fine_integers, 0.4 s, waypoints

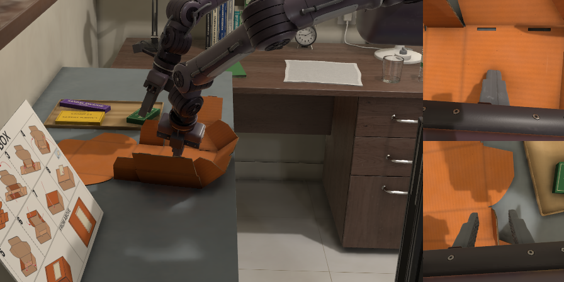R 664 -84 98, 38 7 -92, -9 -99 -11, 44. L 563 23 18, 15 -43 -89, -97 10 -21, 0. Base. Camera 349 1621 739, 7 -92 -39, -100 -9 2
66354,-8375,9750,-29887,1700,-5931,4410,56289,2321,1764,18912,-21926,6569,0,0,0,0

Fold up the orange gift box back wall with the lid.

66517,-8012,6792,-30017,1802,-5958,4110,56173,2576,183,19016,-21964,6361,0,5,2,-2
